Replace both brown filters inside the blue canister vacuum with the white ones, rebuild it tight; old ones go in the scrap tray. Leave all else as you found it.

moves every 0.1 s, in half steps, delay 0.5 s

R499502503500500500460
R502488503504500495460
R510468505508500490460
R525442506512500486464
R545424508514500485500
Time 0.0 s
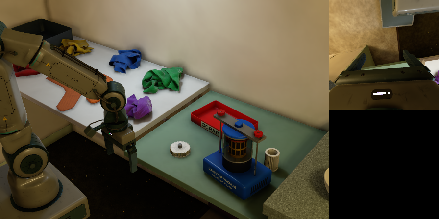C533 R454710499500600500433500575110e381601492

R560412510514500485500
R572410510514500485500
R580412512514500485500
R587418513513500483500
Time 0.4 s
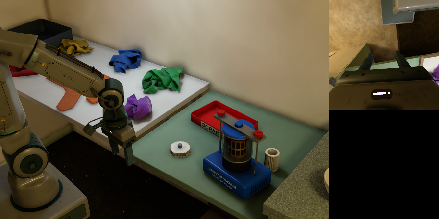C533 R455706500504600504433500575049e378601490

R594428513513500483500
R599436513514500485500
R600446514514500485500
R597458514515500482500
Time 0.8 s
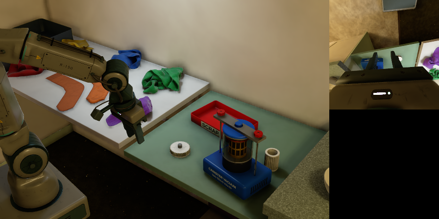C533 R469687501515598514433500575038e375602488

R582472511515500482500
R560484510513500483500
R532494506511500487500
R512498504
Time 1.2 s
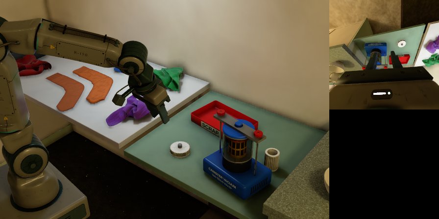C533 R489672503526594524433500575038e384601493

hold
R498502504
hold
hold
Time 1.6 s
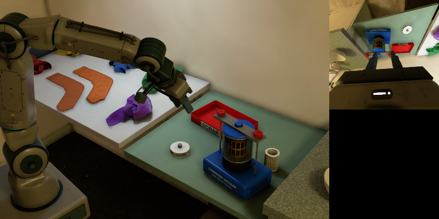C533 R504667505535588531433500575038e395602499

hold
R494502506
hold
hold
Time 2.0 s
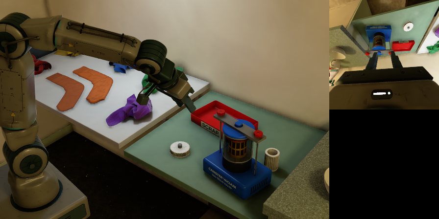C533 R506667505538586534433500575038e396602499

R497504502
hold
hold
B507500500
B520500500
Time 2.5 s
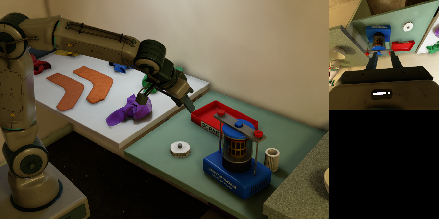C533 R505667506538586534433500575038e395602499

B537500500
B549500500
R500502504 B558500500
B560500500
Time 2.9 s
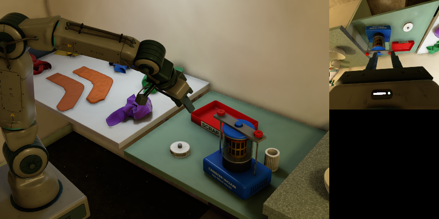C533 R505667506538586534433500575038e395602499

B558500500
B551500500
B540500500
B525500500
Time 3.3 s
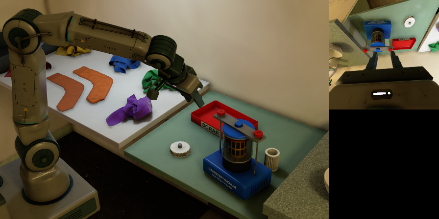C533 R514667514538586534433500575038e404602508

hold
hold
hold
hold
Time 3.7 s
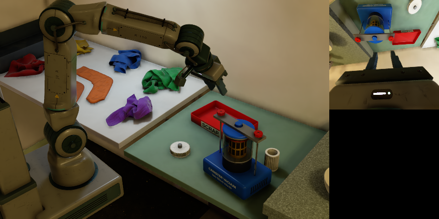C533 R533667530538586533434500575038e422602523

hold
hold
hold
hold
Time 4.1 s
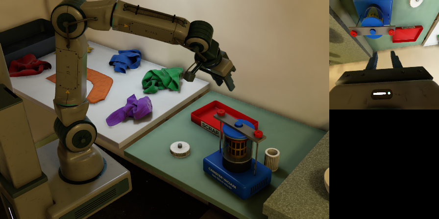C533 R537667534538586533433500575038e427602528

R497506507499512510500
R496514512500526519500
R495520515506546529500
R495520515512566535500
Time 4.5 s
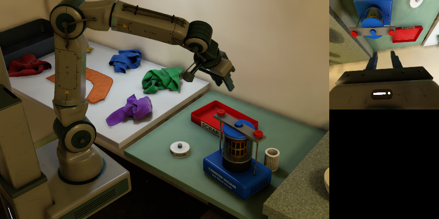C533 R537667534538586534433500575038e427602527

R496518512515578536500
R496518512514582534500
R495518510510582532500
R495520510507584531500
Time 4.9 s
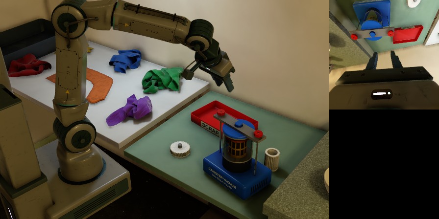C533 R537668534535589530440496580038e428602529

R494520513506584529500
R494518513505586527500
R494518513504586526500
R495518510500586523500e537518545
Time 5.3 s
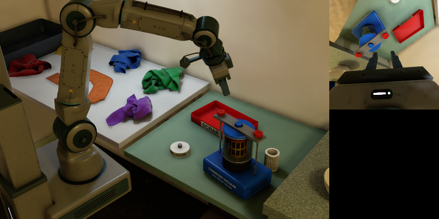C533 R536671537527593524482480596038e433603533

R495520510499586522500
R494518513495588519500
R495518510494588518500
R495518510493588516500
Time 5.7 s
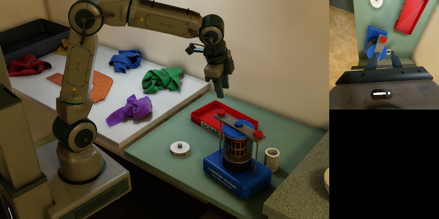C533 R536675539517598514551479584038e437604538

R495520510496588512500
R497520511497588507500
R497522511498588501500
R497526511500582500500
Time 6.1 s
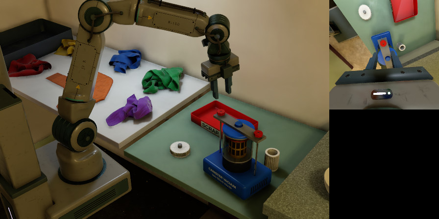C533 R535679540507600506592491538038e442607547

R497532507500554500500
R498532504500524500500e520516521
R497522502
hold
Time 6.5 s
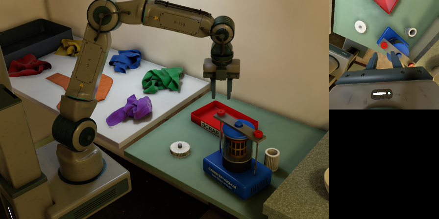C533 R534682542500600501599500484038e446611555

hold
hold
R500508504500486500500
R503516505500474500500
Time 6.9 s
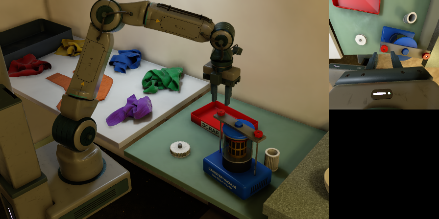C533 R534688543500600500580501440038e448614561

R502532503500478500500
R499546503
R498544504
R497534502
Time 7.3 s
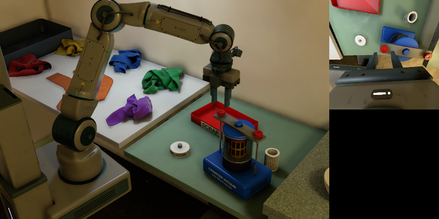C533 R534689543500600500580500439038e448614561

R498518501
R498508501
hold
R497500502500498500482
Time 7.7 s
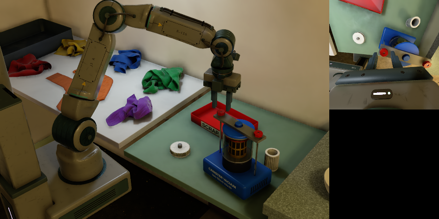C533 R535695544500600501587501450038e450615561

hold
hold
hold
hold
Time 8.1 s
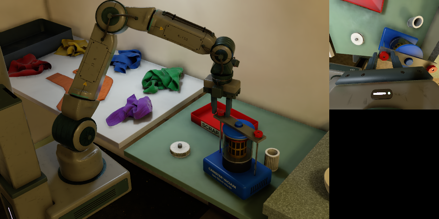C533 R535699544500600501587500450038e451616562

hold
R498500501500498500500
R498500501500488500500
R498500501500452500500
R498500501499414498500
R498500501499394498500
R498500501499390498500
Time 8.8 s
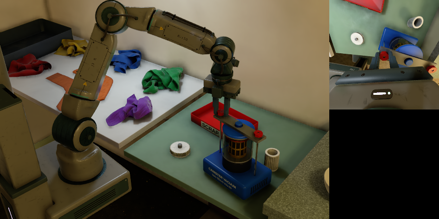C533 R535699544500600501587500451025e451616562

R498500501499390498500
R499500503499392498500
R501500502500392500500
R501500502500390500500
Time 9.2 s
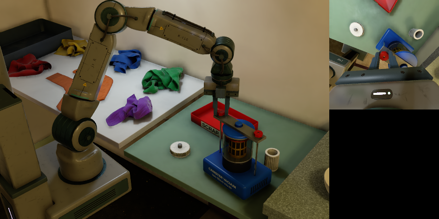C533 R535699544500600500600500490025e450614559

R501500502500390500500
R501500502499392498500
R501500502499392498500
R501500502500390500500
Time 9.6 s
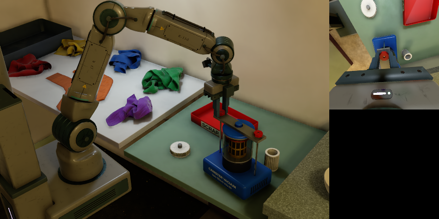C533 R535700544500600500578500563025e450612552

R502500503500390500500
R502498503500392500500
R502498503500392500500
R500498504500390500500
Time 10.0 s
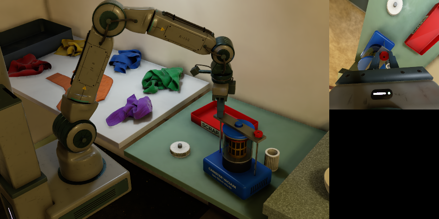C533 R534700544500600500511500599025e451610547

R499498503500390500500
R499498503500392500500e510502489
R499498503500392500500
R499498503500390500500
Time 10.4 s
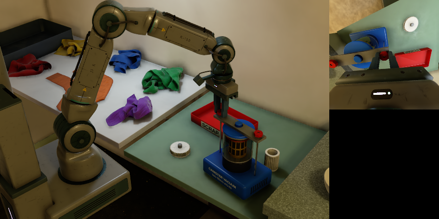C533 R535699544500600500438500579025e451610543

R499498503500390500500
R499498503500390500500
R498498504500392500500
R498498504500392500500
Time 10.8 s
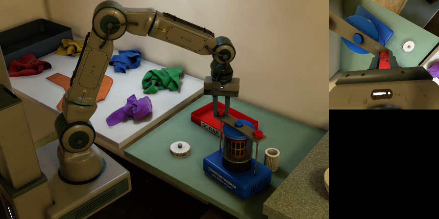C533 R535699544500600500401500513025e451609539

R498498504500390500500
R497498502500398500500
R497498502500434500500
R497498502500474500500
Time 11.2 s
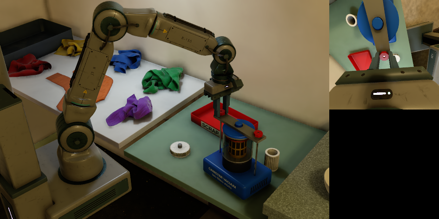C533 R535699544500600500421500439025e452609536

hold
hold
R497498502500504500510
R497498502500514500500
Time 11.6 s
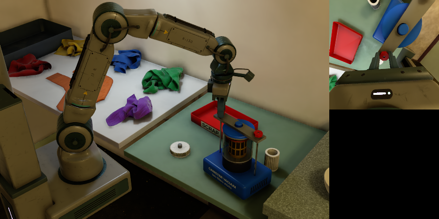C533 R535699544500600500475500403025e452609533

R497498502500552500500
R498502501500590500500
R499504503500612500500
R498502501500616500500
R498502501500618500500
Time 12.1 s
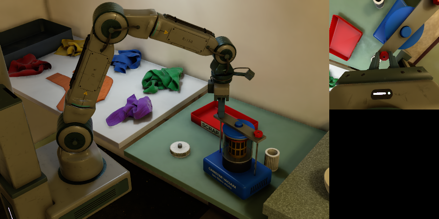C533 R535699544500600500487500401025e452609533

R498502501500618500500
R498502501500618500500
R498502501500618500500e506506522
R498502501500618500500
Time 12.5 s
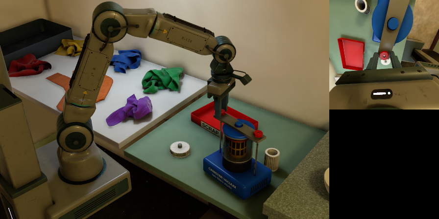C533 R535699544500600500437500422035e452609535

R498502504500616500500
R498500501500616500500
R498500501500618500500
R499500503500618500500
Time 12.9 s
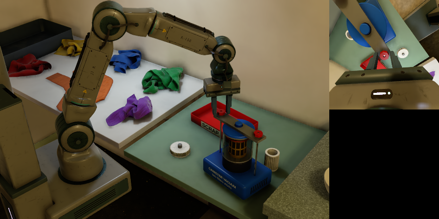C533 R535699544500600500400500495035e451609538

R498502504500618500500
R498502501500618500500
R498502501500618500500
R498502501500616500500
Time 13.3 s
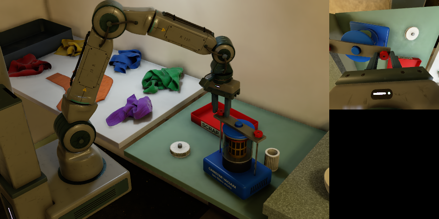C533 R535699544500600500429500571035e451610542

R497502502500616500500e509512530
R497502502500618500500
R498502504500618500500
R498500501500616500500
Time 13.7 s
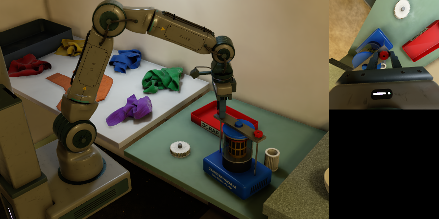C533 R535699544500600500506500600035e451610546

R498500501500616500500
R498502504500618500500
R498502504499618498500
R498502501499618498500e513524544
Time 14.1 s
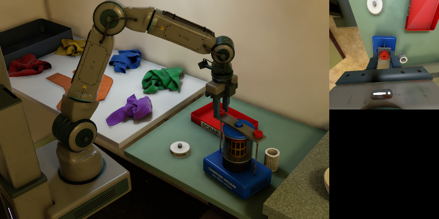C533 R535699544499600500578500563035e450612552

R498502501500610500500
R498502501500572500500
R498502501500532500485
R497500502500502500500
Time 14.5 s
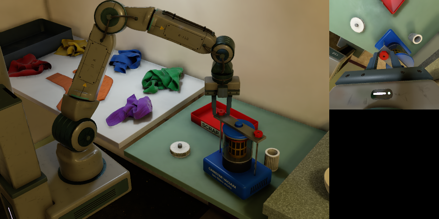C533 R535699544499600500600501495035e451614558

R497502502500484500500
R497500502500444500500
R498500501500406500500
R498500501500386500500
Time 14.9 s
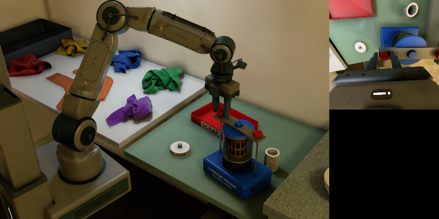C533 R535699544500600500564500423035e451617566

R498500501500382500500
R498500501500382500500
R498500501500384500500
R498500501500384500500
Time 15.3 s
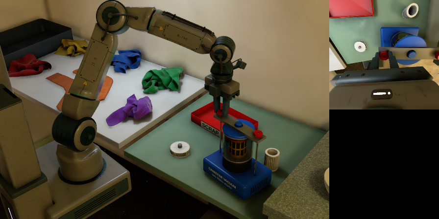C533 R535699544500600500573500432025e451617564

R498500501500382500500
R498500501500382500500
R499500503500384500500
R499500503500384500500
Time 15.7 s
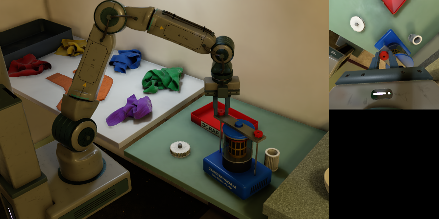C533 R535699544500600500600500508025e450613556

R499500503500382500500
R499500503500382500500
R499500503500382500500
R499500503500382500500
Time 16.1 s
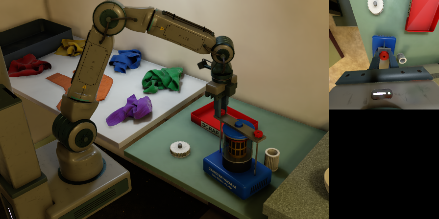C533 R535699544500600500561500579025e450611549

R499500503500382500500
R499500503500384500500e509502488
R499500503500384500500
R499498503500382500500
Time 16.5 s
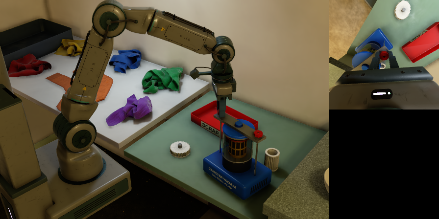C533 R535699544500600500482500598025e451610544

R499498503500382500500
R499498503500382500500
R499498503500382500500
R499498503500382500500
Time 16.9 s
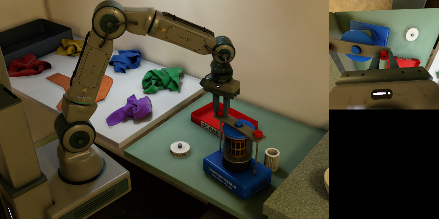C533 R535699544500600500415500553025e451609541

R499498503500384500500
R498498501500382500500
R498498501500390500500
R498498501500428500500
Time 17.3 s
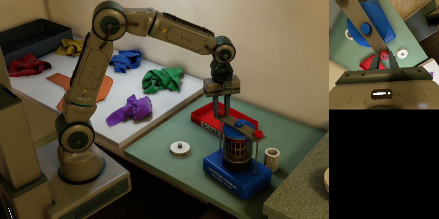C533 R535699544500600500404500472025e451609537

hold
hold
hold
R498502501500500500500
